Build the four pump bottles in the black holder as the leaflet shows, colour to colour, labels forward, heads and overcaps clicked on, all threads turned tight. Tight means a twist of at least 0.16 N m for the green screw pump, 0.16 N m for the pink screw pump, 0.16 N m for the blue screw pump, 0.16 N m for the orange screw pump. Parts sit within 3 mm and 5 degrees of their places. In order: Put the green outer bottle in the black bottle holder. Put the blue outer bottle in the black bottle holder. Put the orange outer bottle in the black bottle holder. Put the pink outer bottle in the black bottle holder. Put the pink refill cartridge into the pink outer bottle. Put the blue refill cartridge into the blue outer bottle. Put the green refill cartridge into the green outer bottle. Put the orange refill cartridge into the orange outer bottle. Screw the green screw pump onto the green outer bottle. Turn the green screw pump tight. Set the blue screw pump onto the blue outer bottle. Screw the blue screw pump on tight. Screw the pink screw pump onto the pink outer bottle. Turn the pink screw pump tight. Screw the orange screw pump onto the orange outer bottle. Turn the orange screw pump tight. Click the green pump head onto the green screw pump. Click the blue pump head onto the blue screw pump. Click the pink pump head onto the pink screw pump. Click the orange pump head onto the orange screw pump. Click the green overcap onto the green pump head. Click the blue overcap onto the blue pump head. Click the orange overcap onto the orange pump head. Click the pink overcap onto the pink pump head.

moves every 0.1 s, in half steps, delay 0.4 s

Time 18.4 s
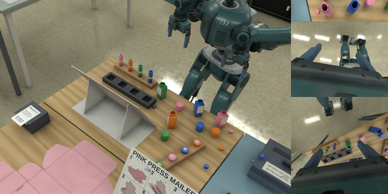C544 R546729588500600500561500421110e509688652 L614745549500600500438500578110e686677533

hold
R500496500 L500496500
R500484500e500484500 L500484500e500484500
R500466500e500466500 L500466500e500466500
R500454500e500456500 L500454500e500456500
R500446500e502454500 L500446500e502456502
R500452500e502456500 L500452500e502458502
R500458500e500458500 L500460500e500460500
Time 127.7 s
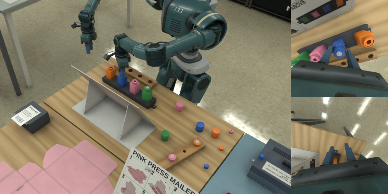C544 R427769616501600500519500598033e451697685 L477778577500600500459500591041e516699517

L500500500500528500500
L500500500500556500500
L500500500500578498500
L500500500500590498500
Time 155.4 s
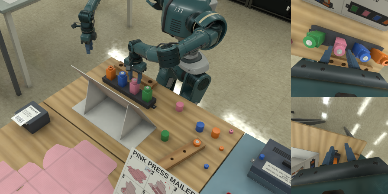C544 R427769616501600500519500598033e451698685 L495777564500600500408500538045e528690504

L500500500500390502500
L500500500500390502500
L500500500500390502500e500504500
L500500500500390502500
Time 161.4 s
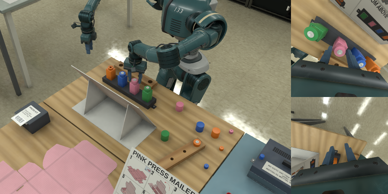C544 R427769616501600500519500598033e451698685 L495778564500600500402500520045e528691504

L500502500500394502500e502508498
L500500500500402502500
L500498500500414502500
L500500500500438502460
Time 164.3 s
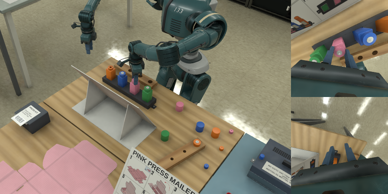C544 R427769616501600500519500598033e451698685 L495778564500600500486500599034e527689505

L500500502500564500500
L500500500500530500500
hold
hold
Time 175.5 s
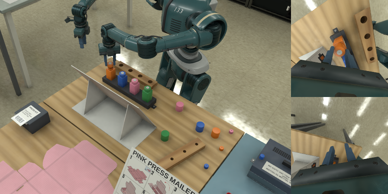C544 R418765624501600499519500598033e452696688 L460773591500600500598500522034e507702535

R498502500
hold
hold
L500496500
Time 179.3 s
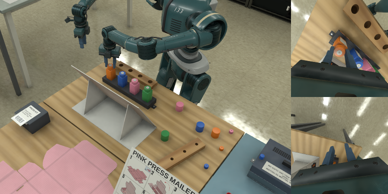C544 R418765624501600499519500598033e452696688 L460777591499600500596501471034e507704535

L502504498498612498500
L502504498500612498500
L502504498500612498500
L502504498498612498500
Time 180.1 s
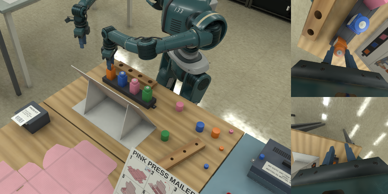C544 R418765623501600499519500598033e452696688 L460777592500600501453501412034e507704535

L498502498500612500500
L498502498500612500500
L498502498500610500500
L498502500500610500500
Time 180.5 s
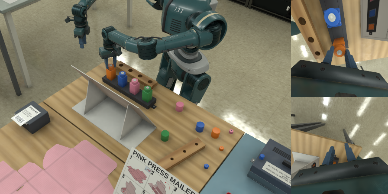C544 R418765623501600499519500598033e452696688 L461777591501600501403501475034e507704535

L498502500500610500500
L498502500500610500500
L498502500500610500500
L498502502500612500500
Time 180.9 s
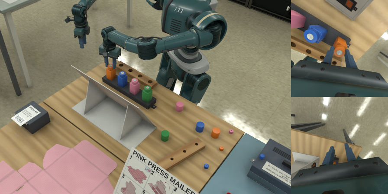C544 R418765624501600499519500598033e452696688 L460777591501600500411501546034e507704535

L498502502500612500500
L498502502502608500500
L500502500502596500500
L500502502500578500500
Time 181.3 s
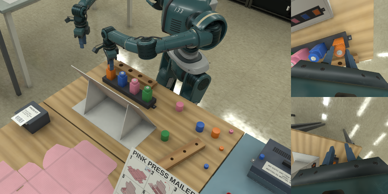C544 R418765623501600499519500598033e452696688 L460777591500600500474500597034e507704535

L500502502500546500500
hold
hold
hold
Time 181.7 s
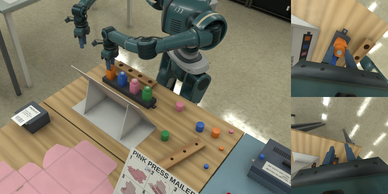C544 R418765623501600499519500598033e452696688 L460777591500600500547500588034e507704535

L500502500500500498511
hold
hold
hold
L500498500500482502500
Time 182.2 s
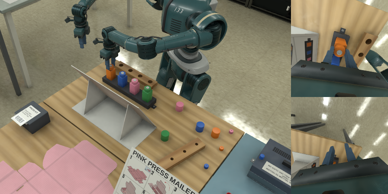C544 R418765623501600499519500598033e452696688 L460777591500600500559500581034e507704536

L500498500500454502500
L500500500500426502500
L502500500500406500500
L502500500500398500500
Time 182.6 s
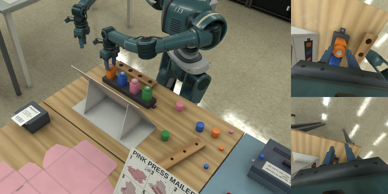C544 R418765624501600499519500598033e452696688 L460778591501600500559500581045e507704536

L500500500500396502500
L500500500500394502500e498494502
L500500500500394502500
L500500500500396502500
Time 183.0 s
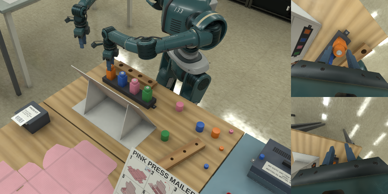C544 R418765623501600499519500598033e452696688 L460778591500600500503500600045e507704535

L500500500500396502500
L500500500500394502500
L500500500500394502500
L500500500500394502500
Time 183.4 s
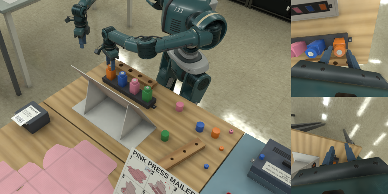C544 R418765624501600499519500598033e452696688 L460778591500600500438500579045e507703536

L500500500500396502500
L500500500500396500500
L500500500500394500500
L500500500500394502500
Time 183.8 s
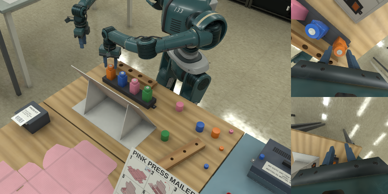C544 R418765624501600499519500598033e452696688 L460778591500600500400500501045e507704535

L500500500500396502500
L500500500500402502500
L500500500500414502500
L500500500500440500460
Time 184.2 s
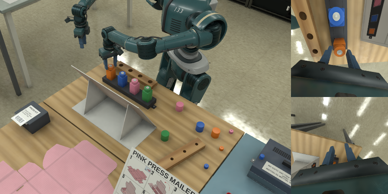C544 R418765623501600499519500598033e452696688 L460778591501600500429500430045e507704535

L500500500500472500460
L502500500500492500460
L502500500500500500465
hold
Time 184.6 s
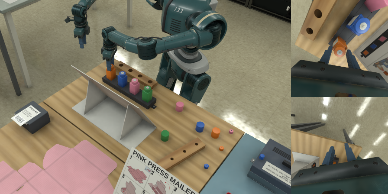C544 R418765623501600499519500598033e452696688 L460778591500600500484500401045e507704535

hold
L500500500500518500500
L500500500500546500500
L500502500500574498500
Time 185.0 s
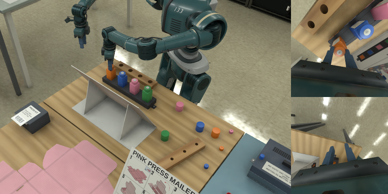C544 R417765623501600499519500598033e452696688 L460778591500600500496500400034e507704535

L500502500500592498500
L500502500500602498500
L502502500500604498500
L502502500500606498500
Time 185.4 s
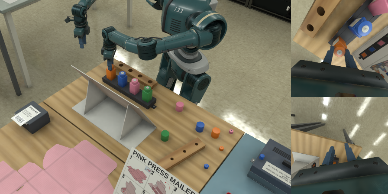C544 R417765623501600499519500598033e452696688 L460778591500600500480500402034e507704535

L500502500500606498500
L500502500500606498500
L500502500500606498500
L500502500500606498500
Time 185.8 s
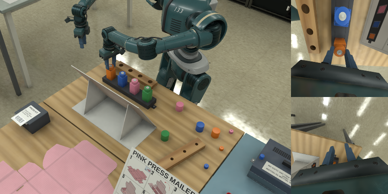C544 R418765624501600499519500598033e452696688 L460778591500600500420500441034e507704535

L500502500500604498500
L500502500500604498500
L500502500500606498500
L500502500498606498500
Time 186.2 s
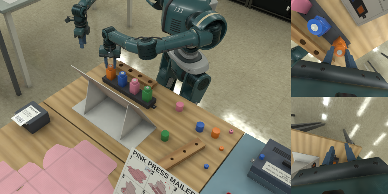C544 R418765624501600499519500598033e452696688 L460778591500600500401500516034e507704535

L500502500498604498500
L500502498500606498500
L500502498500606498500
L500502500500598500500
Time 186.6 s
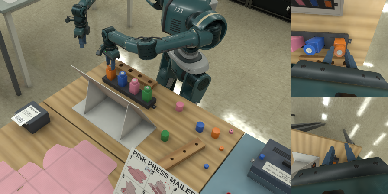C544 R418765623501600499519500598033e452696688 L460778591500600501450499587034e507704535

L500502500498584500500
L500502500498560500500
L500502500498528500500
hold
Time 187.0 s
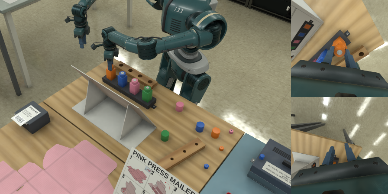C544 R418765624501600499519500598033e452696688 L460778591500600501518499598034e507704535

hold
L500502498500500500511
hold
hold
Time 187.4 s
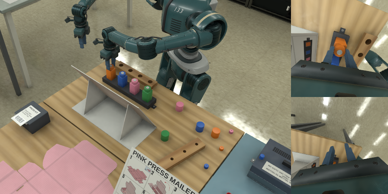C544 R418765624501600499519500598033e452696688 L461778591500600500559500581034e507704535

hold
L500498502498494500500
L500498500500468500500
L498500500500440500500
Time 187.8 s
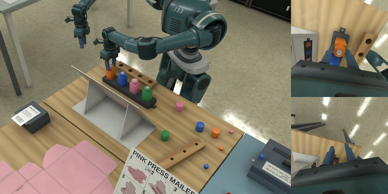C544 R417765623501600499519500598033e452696688 L461778591500600501559500581045e507704535

L500500500500416500500
L500500502500402502500
L500500500500396502500
L500500500500394502500
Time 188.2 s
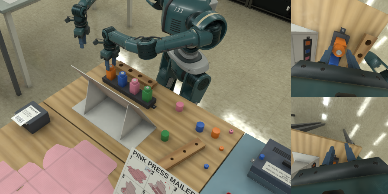C544 R418765624501600499519500598033e452696688 L461778591500600500551500586045e507704535

L500500500500394500500e500494500
L500500500500394500500
L500500500500394502500
L500500500500396502500
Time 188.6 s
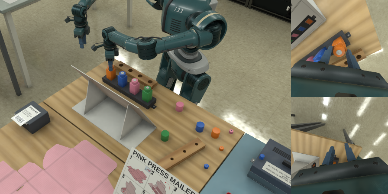C544 R418765624501600499519500598033e452696688 L460778591500600500474500596045e507704535

L500500500500394502500
L500500500500394500500
L500500500500396500500
L500500500500394502500
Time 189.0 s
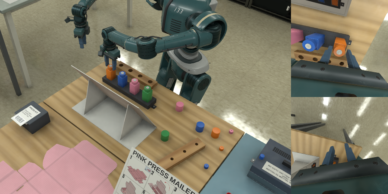C544 R418765624501600499519500598033e452696688 L460778591500600500418500557045e507704535

L500500500500396502500
L500500500500394502500
L500500500500394502500
L500500500500396500500
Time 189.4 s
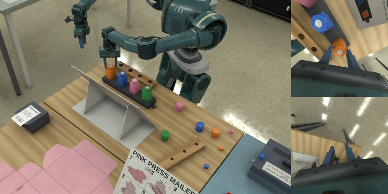C544 R417765624501600499519500598033e452696688 L460778591500600500404500472045e507704535

L500500500500408500500
L500500500500426500460
L500500500500456500460
L500500500500484500460
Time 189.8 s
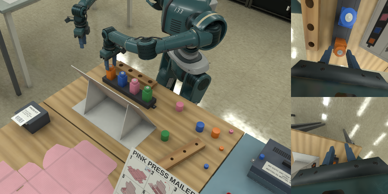C544 R418765624501600499519500598033e452696688 L461778591500600500452500412045e507704535

L500500500500498500465
L500500500498506500500
L500500500500532500500
L500500500500560500500
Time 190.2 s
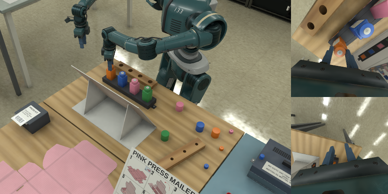C544 R418765624501600499519500598033e452696688 L460778591500600500495500400035e507705535

L500500500500584500500
L500500500500600500500
L500500500500604498500
L500500500500604498500
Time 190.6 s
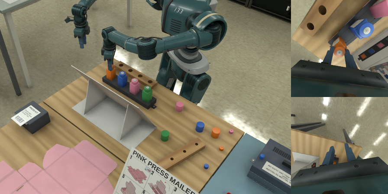C544 R418765624501600499519500598033e452696688 L460778591500600500486500401034e507704535

L500500500500604498500
L500500500500606498500
L500500500500606498500
L500500500500604498500
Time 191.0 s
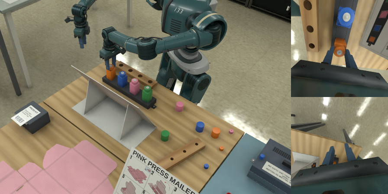C544 R418765623501600499519500598033e452696688 L460778591500600500425500433034e507704535

L500500500500606498500
L500500500500606498500
L500500500500606498500
L500500500500606498500
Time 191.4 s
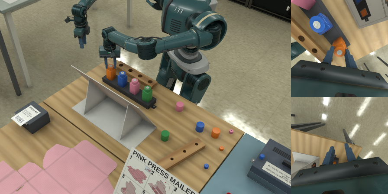C544 R417765623501600499519500598033e452696688 L460778591500600500401500516034e507704536

L500500500500606498500
L500502500500606498500
L502502500500604498500
L502502500500604498500
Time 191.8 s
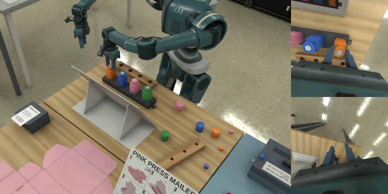C544 R418765623501600499519500598033e452696688 L460778591500600500435500576034e507704536

L500500500500594498500
L500500500500576498500
L500500500500546500500
L500500500500518500500
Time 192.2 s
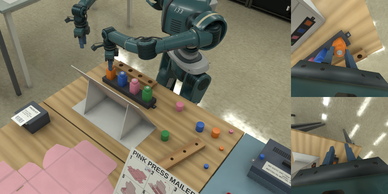C544 R418765623501600499519500598033e452696688 L460778591500600500507500600034e507704535

L500500500500506500500
hold
hold
L500500500500502500511
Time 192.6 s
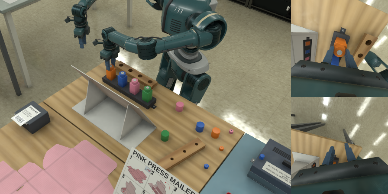C544 R418765623501600499519500598033e452696688 L460778591500600500557500582035e507704535

hold
hold
hold
L500496500
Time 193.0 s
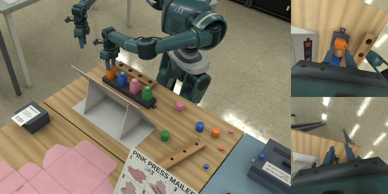C544 R418765623501600499519500598033e452696688 L460778591500600500559500581034e507704535

L500474500
L504452496500498500492
L519446471500492500500
L535452440500486500500
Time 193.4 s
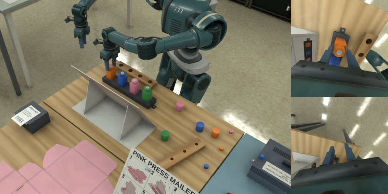C544 R418765624501600499519500598033e452696688 L460778591500600500559500581045e507704535

L548464416500480500500e542464416
L557476401500476500500
L563486397500472500500
L565492395500468498500
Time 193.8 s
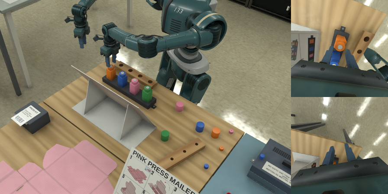C544 R417765624501600499519500598033e452696688 L462770589500600500557500582037e508699531

L565496395500466498500
L565500393500464498500
L563502395500460500500
L565502395500458500500e599494443
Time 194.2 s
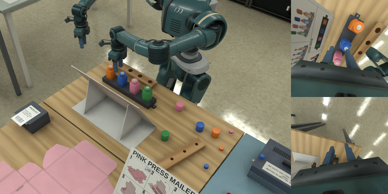C544 R417765624501600499519500598033e452696688 L476764566499600500539500592037e525693507

L565504395500458498500
L565506395500458498500
L565508395500456498500
L563508397500454500500
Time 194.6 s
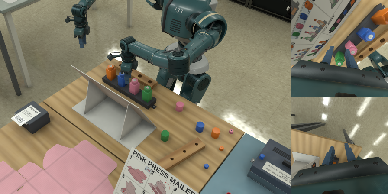C544 R417765623501600499519500598033e452696688 L490764543499600500512500599037e546692491

L561510397498454500500
L561512395498454498500e594506495
L561514395500454498500e586502502
L561514395500454500500
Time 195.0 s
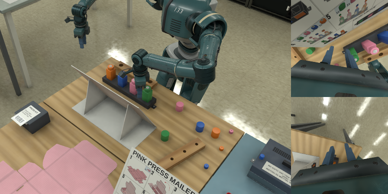C544 R418765623501600499519500598033e452696688 L504765520500600501479499598037e571693484

L559516393500456500500
L557520393500456500500
L553522393498456500500
L551522395498458498500
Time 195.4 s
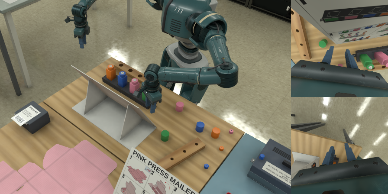C544 R418765624501600499519500598033e452696688 L515767501500600500450500587037e586694484

L547526392500460500500
L539530390500460500500
L523538393498462500500
L501542402498466500500e445502487
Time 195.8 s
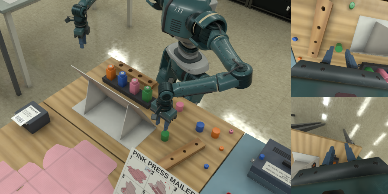C544 R418765623501600499519500598033e452696688 L529772474500600500422500562037e601698486

L464548430500470500500
L428546462498472500500
L402544501498474500500
L389536530498478500500
